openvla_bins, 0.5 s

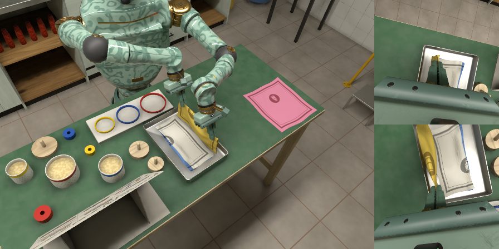R -16 -90 1250, 21 82 53, -80 45 -39, 2. L 102 47 1155, 21 83 52, -81 44 -39, 2. Base. Camera 1905, 5 -60 -80

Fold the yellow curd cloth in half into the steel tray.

109 144 126 132 132 125 0 110 143 126 132 132 125 0 128 128 128
